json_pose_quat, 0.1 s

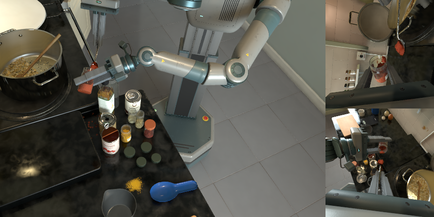R 417 -464 423, 46 -1 -89, -2 -100 0, 8. L 587 -487 372, 44 -85 -31, -41 11 -90, 46. Camera 1240 -211 1178, -60 3 -80, -11 99 12
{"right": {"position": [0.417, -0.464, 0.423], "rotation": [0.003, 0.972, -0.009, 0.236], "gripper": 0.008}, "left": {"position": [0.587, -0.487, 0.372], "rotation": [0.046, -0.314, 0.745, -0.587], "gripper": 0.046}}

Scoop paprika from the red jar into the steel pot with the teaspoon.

{"right": {"position": [0.413, -0.481, 0.421], "rotation": [0.000, 0.962, -0.001, 0.274], "gripper": 0.000}, "left": {"position": [0.587, -0.476, 0.372], "rotation": [0.004, -0.356, 0.740, -0.571], "gripper": 0.036}}
